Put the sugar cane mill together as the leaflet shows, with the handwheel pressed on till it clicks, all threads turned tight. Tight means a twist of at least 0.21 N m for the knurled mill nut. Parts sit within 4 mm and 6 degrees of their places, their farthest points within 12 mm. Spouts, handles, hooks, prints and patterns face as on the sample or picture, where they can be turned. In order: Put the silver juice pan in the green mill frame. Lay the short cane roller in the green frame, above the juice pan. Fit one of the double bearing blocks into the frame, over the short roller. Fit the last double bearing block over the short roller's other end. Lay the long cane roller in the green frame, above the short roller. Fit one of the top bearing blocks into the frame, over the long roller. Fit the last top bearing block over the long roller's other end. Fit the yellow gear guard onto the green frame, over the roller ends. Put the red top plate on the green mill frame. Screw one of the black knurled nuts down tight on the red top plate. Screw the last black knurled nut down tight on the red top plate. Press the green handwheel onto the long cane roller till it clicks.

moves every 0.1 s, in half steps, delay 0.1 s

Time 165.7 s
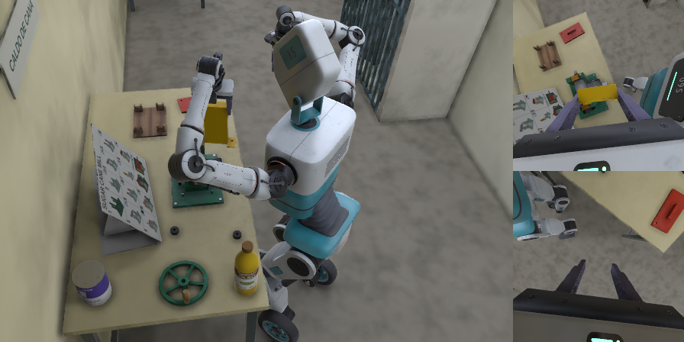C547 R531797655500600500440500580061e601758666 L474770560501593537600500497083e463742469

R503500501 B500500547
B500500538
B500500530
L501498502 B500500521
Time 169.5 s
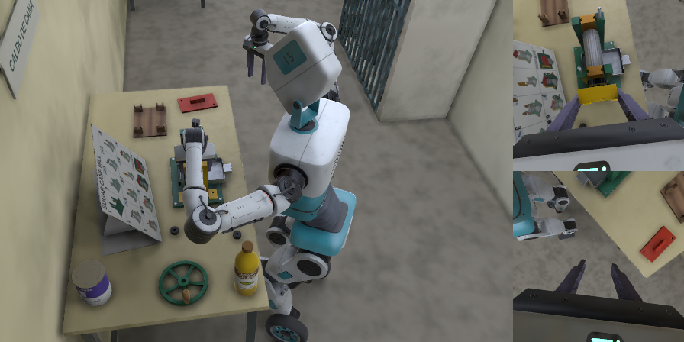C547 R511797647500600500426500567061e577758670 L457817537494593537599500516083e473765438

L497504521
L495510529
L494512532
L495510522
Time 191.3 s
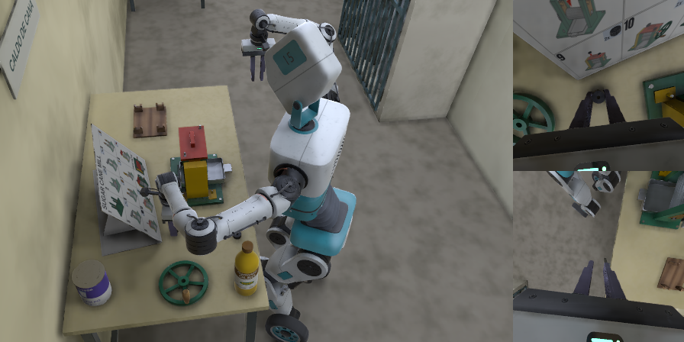C547 R511797647500600500401500485024e576759671 L438861501500600500496500600029e472776437

L505418530500484500500e493466519
L507412545499474498500e488454529
R500500500 L508410558499466498500
L510412565500464500500
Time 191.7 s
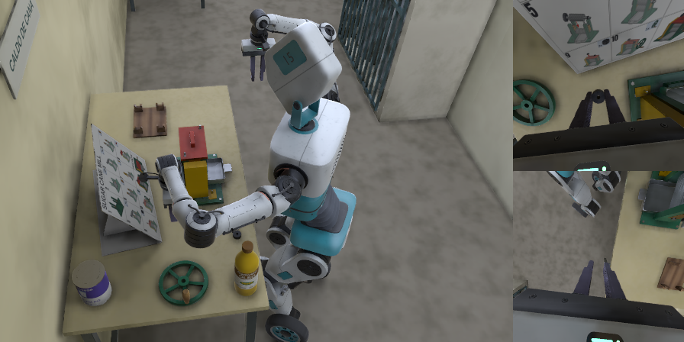C547 R511797647500600500401500485024e576759671 L439844508500600500484500599029e471769440

L511414566500462500500
L511414566500462500500
L509414567500462500500
L509416567500462500500e495446564
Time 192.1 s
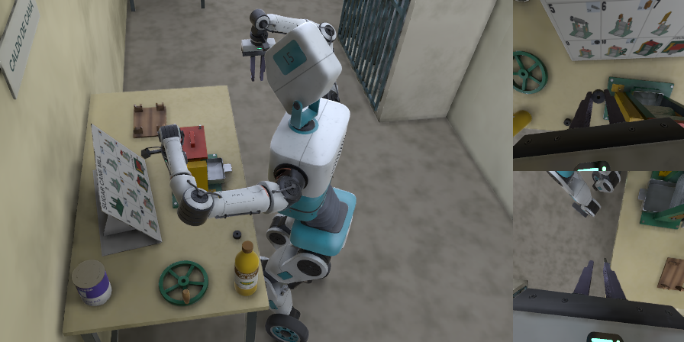C547 R511797647500600500401500485024e576759671 L441825522500600500456500590029e467759452

L511422566500462500500e501446566
L511428566500462500500e503452564
L509438567502464499500e504460566
L510448569503464501500
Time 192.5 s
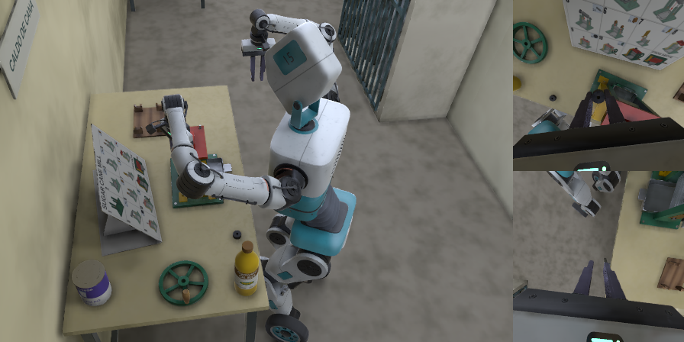C547 R511797647500600500401500485024e576759671 L444807537500600499432501574029e467748466

L512456568501462502500
L511464566500462500500
L508472566500462500500
L509478567500462500500
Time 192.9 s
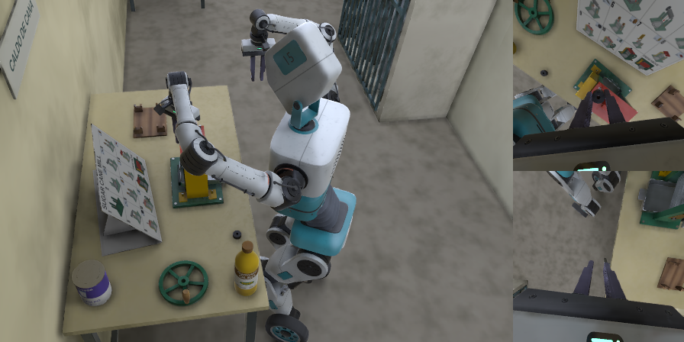C547 R511797647500600500401500485024e576759671 L446797552500600500414500552029e468741481

L509486567500462500500
L509492567501462502500
L511498566503464501500
L511500566503464501500
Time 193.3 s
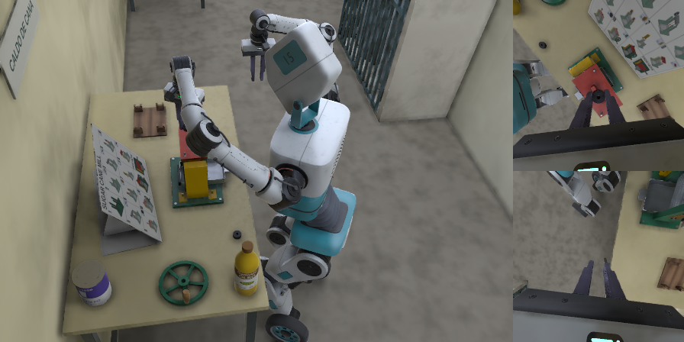C547 R511797647500600500401500485024e576759671 L448794567500600499403500524029e471738496

L509502567500462500500
L509502567500462500500
L511504566500462500500
L510510562501466502500e533506567
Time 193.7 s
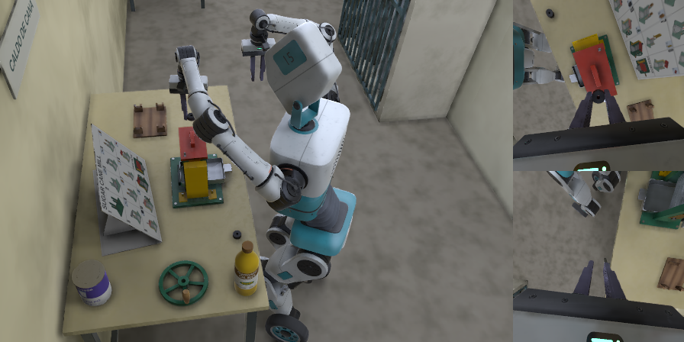C547 R511797647500600500401500485024e576759671 L451794581500600500400500496029e475739512

L506528548501474502500e539494551
L503540531501484502500e534488531
L499536513e516490511
L498526501502498499500e504494500
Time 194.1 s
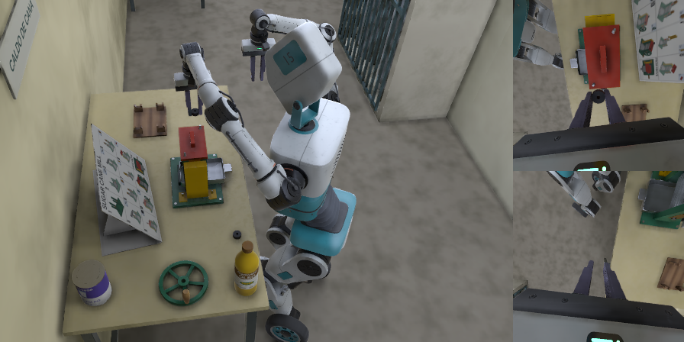C547 R511797647500600500401500485024e576759671 L452799592500600499403500476029e482739524

L500518500
L500512500500500500500
hold
hold
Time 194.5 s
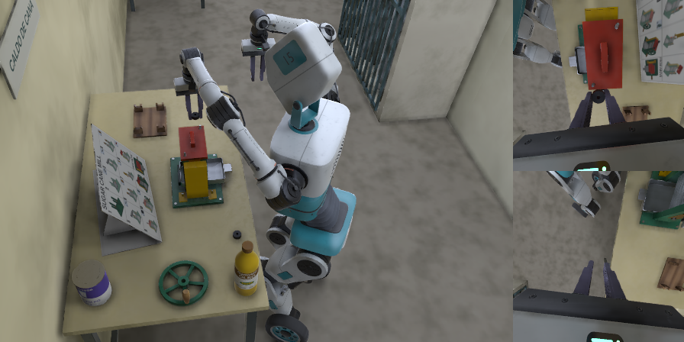C547 R511797647500600500401500485024e576759671 L452804592500600500403500475029e483739524

hold
hold
hold
L508504495e508488495
L515508490e517476489
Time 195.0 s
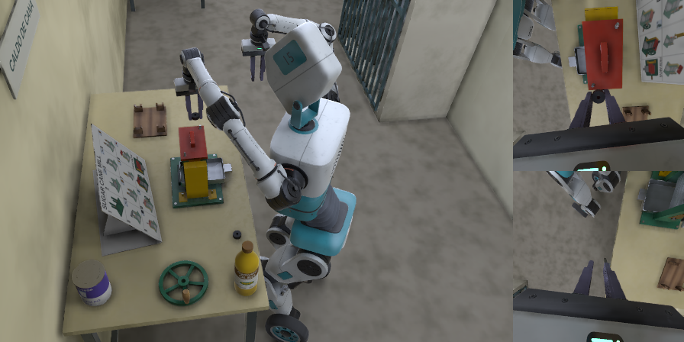C547 R511797647500600500401500485024e576759671 L452804592500600500403500475029e483739524

L518512487500498500500e518474487
L517514485e516476488
L512514490
L507512496
